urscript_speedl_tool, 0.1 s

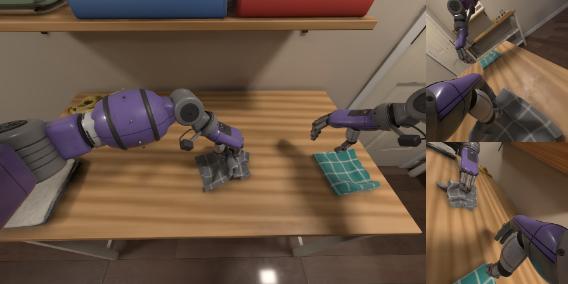R 342 414 328, -1 100 1, -71 -2 70, 54, tips 15 12 124, 21 82 125, 4 82 125, -12 82 121. L 45 452 295, 1 100 0, -100 1 -4, 0, tips 14 -41 122, 17 -56 125, 4 -54 124, -12 -50 122. Base. Head 0 52. Camera 1316, 0 78 62, 100 0 0

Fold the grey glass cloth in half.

speedl(in_tool([0.000, 0.000, 0.000, 0.00, 0.00, 0.00]), a=5) # right
rq_move(112) # right
set_thumb([0.000, 0.000, 0.000]) # right
set_index([0.000, 0.000, 0.000]) # right
set_middle([0.000, 0.000, 0.000]) # right
set_ring([0.000, 0.000, 0.000]) # right
speedl(in_tool([-0.002, -0.001, -0.065, 0.00, 0.00, 0.00]), a=5) # left
rq_move(255) # left
set_thumb([0.000, 0.000, 0.000]) # left
set_index([0.001, 0.014, 0.002]) # left
set_middle([0.000, 0.000, 0.000]) # left
set_ring([0.000, 0.000, 0.000]) # left
set_base([0.000, 0.000, 0.00])
set_head([0.00, 0.00])
